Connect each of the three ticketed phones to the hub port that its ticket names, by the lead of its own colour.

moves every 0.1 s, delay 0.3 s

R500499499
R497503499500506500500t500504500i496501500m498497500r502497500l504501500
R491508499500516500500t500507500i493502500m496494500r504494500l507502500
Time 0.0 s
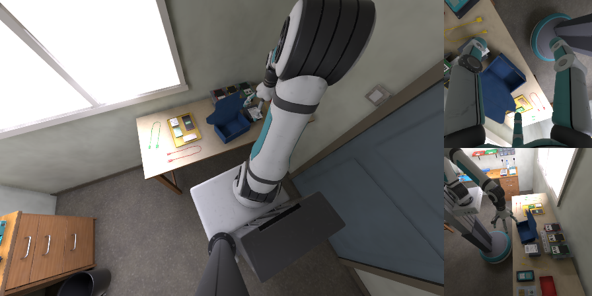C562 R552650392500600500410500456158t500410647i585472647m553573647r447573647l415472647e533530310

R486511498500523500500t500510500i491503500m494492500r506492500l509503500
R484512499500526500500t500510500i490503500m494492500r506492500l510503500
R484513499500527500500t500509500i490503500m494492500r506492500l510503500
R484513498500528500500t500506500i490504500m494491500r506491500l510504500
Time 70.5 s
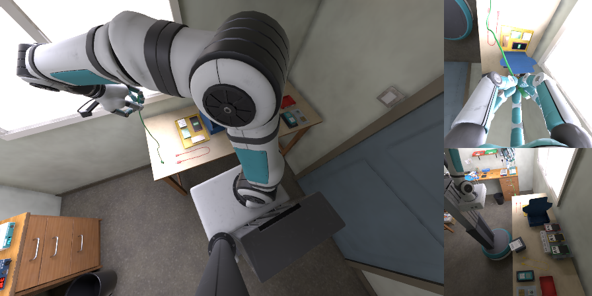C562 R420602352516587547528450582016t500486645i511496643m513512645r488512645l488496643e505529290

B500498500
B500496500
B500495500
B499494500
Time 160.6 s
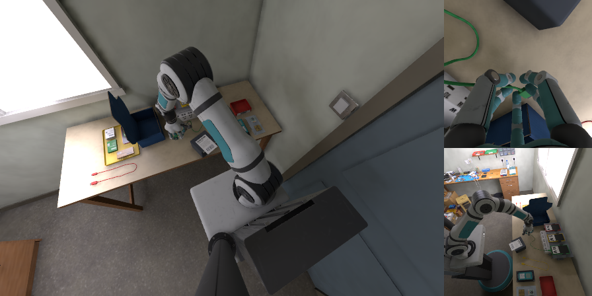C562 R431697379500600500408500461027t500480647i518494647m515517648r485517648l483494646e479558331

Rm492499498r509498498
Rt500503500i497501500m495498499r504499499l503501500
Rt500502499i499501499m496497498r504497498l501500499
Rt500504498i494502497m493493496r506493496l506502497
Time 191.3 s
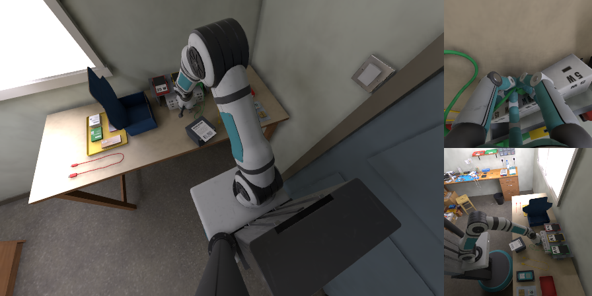C562 R447669415485589543468455583011t500487644i508493641m513502642r486503642l492492641e497543328

R500499501i490508494m485494492r515495492l510508494
R501499500t500509495
R501499499m485493491
R501500499i491506495m485493491
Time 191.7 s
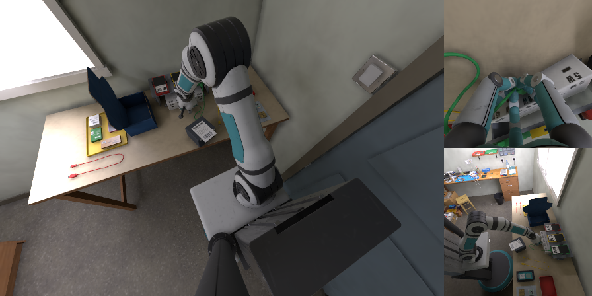C562 R448670413484589543468454583011t500489644i508494641m514505644r486505644l492494642e498542326

Rr515492491
R501499500l509505495
hold
Rr515491491l509504495
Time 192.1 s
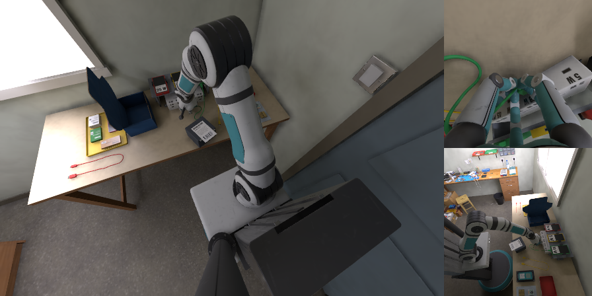C562 R448670412484588544468453582012t500490644i508496641m514507645r486508645l492496642e499542325

Rm485491491
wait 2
R501499499
R501499498
R502499497t500507496
R502499496
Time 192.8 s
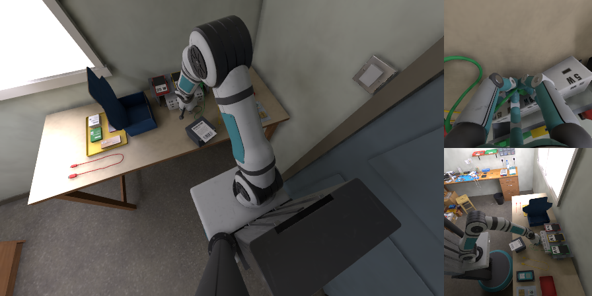C562 R448670411484588544468453582012t500490644i508496641m514508645r486509645l492497642e499541325

R502499497
Rt500507496
hold
Rl510503495
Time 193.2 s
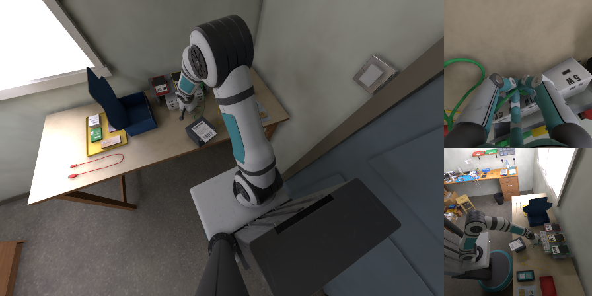C562 R449670410483588544468453582010t500490644i508497642m512508645r487508645l492498642e499541324

Ri490503495
hold
Ri490503495m488489491r512489491
Rt500500498i498501498m492495494r508495494l502500497
Rt500488501i512496502m501507499r499507499l489496502
Rt500479502i521493504m507516501r493515501l479493504
R501499500t500481503i523493505m508516502r493516502l477493505
Ri515496503m507517503r493516503l485495503
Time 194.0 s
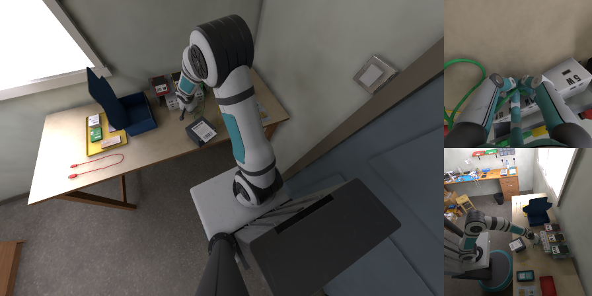C562 R449670410484588544468453582014t500487644i509497642m513508645r487509644l491497642e499541324

Rt500495501m503509501r498510502
Rt500495501m500503500r500504500
R502500499m499500500r501500500
Rt500494502
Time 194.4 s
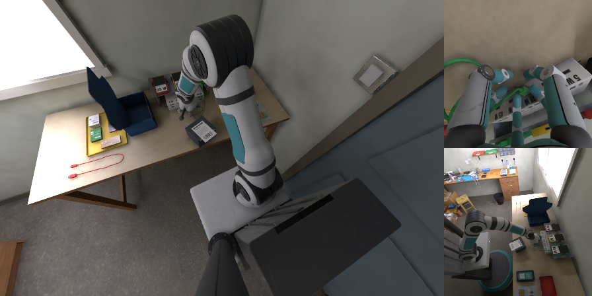C562 R449670410483588544468453582047t500472646i530490646m520526647r480526646l470490647e499541324

R502500498t500494502
R502500497499500500500t500493502
R502500497498500500500
R503499497497500499500t500493502
R503499497496500498500
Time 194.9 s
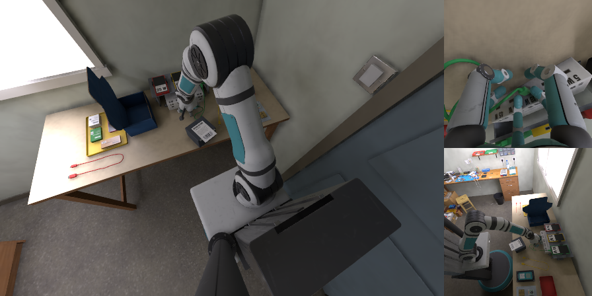C562 R449669410483588544468453583047t500470646i530490646m519526647r481526646l469490647e499541324

R503498497495500498500t500494502
R503498497494500498500t500495502
R503495497493500497500
R502492497491500497500t500498501
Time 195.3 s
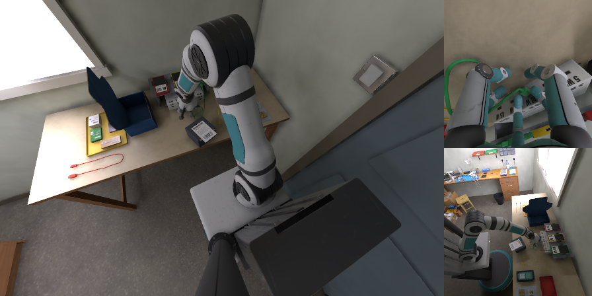C562 R449669409485591538467459585050t500466647i530490646m519526647r481526646l469490647e500541324

R501487499489500496500t500503499
R501482501486500495500t500505499
R501478500485500494500
R501475498485500494500
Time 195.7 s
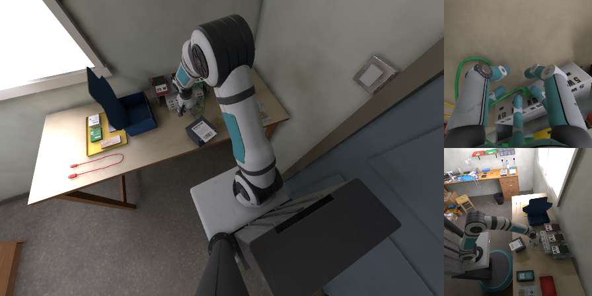C562 R450666407490596526466472590052t500463648i531490646m519526647r481526646l469490647e500541325

R501475498487500495500
R501478499490500496500
R502487499494500498500
R502495499
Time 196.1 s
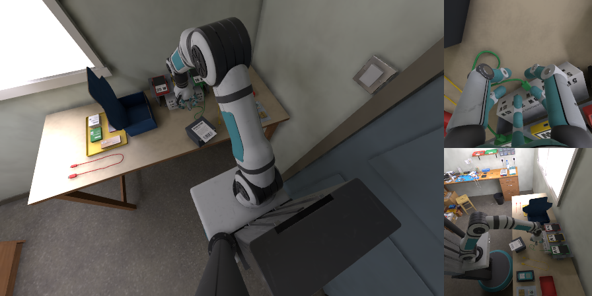C562 R450658407497600507464492593049t500468647i531490646m519526647r481526646l469490647e499543327

hold
hold
hold
R501497500
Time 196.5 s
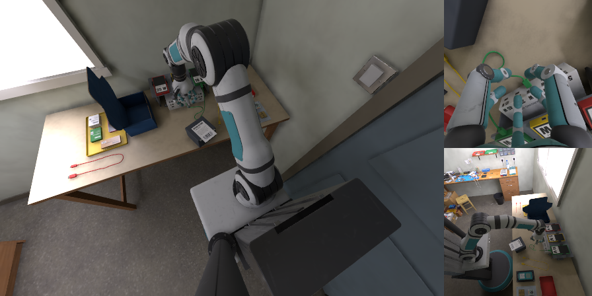C562 R450653406500600500464500593049t500468647i531490646m519526647r481526646l469490647e499544329

R501493500e500494500
R501486500e499486501
R502479499e499480501
R502475499e500478499
R501472499e501478499
R501474500e500479500
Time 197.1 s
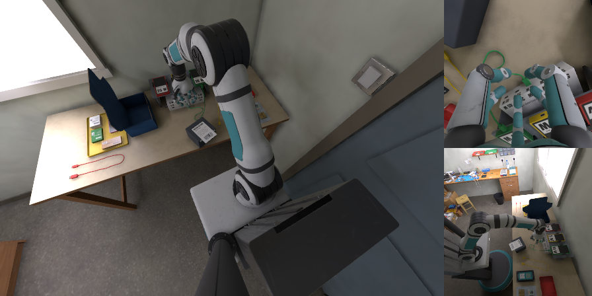C562 R450653406500600500464500593049t500468647i531490646m519526647r481526646l469490647e499543329

R501478500e499480501
R502480500e499480501
R501478500e500479500
R501478499e499479500
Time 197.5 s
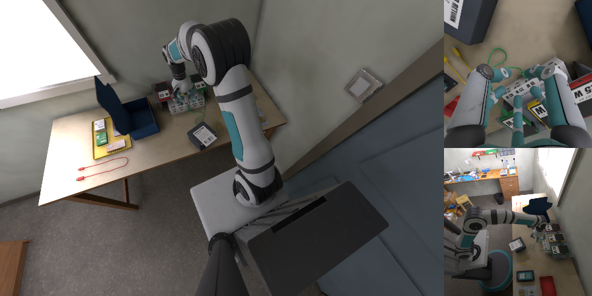C562 R450651406500600500464500593049t500468647i531490646m519526647r481526646l469490647e499543329

R501478499e499479500
R502478499e499479501
R502478500e500479501
R502480500e499480501
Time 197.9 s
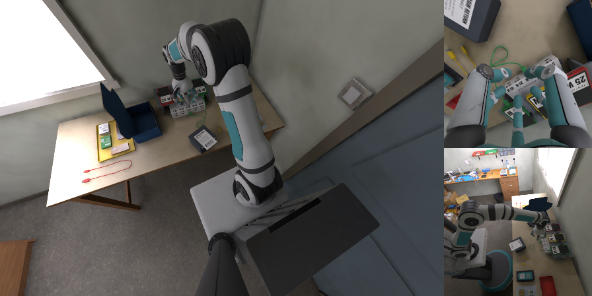C562 R450652406500600500464500593049t500468647i531490646m519526647r481526646l469490647e499543328

R501485500e498482503
R501492499
hold
hold
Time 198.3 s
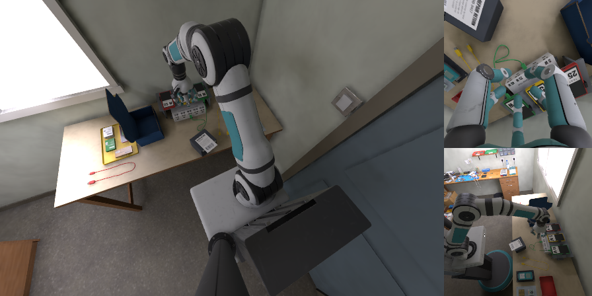C562 R450652406500600500464500593049t500468647i531490646m519526647r481526646l469490647e499543329

hold
hold
R508503498500490500500t500502500l501501500
R515508496499479499500t500502500i499500500m499499500r501499500l502501500
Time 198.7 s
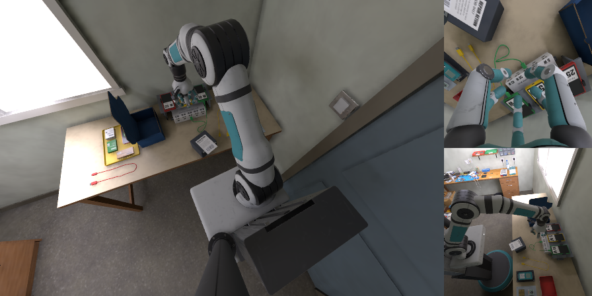C562 R450653406500600500464500593049t500468647i531490646m519526647r481526646l469490647e499544329

R518511494499473499500t500506498i493502498m495494498r504494498l508503498
R518512494499471499500t500501500i499500500m499499500r501499500l502501500
R519512494499471499500i499500500m500499500
R519512494499471499500m501501501r499501501
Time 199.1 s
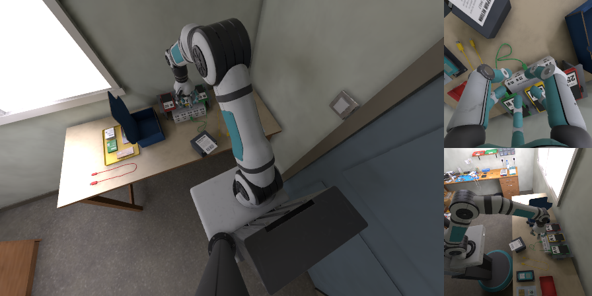C562 R454656405501600499446501584047t500470647i530490646m519526647r481526646l470490647e500544329

R519512494499471499500t500499500i501500501
R519512494499471499500
R518512494500471499500
R519512494500471498500
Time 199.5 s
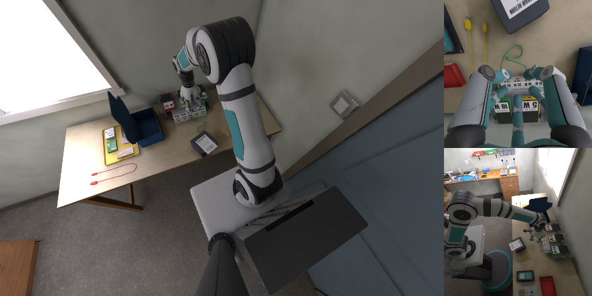C562 R461662403503600498416503554044t500470647i528491646m518524646r482524646l472491647e502543329

R519512494500471498500
R518512494500471499500
R518512494500471499500
R519512494500471498500
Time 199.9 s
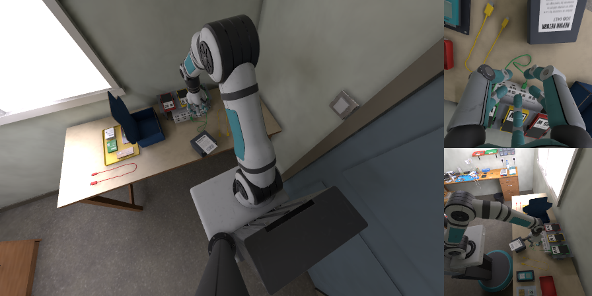C562 R468667400505600499402505518044t500470647i529491647m518524647r482524646l472491647e503543329

R519512494501471498500
R519512493501471499500
R519512493501471499500
R519512494501471499500
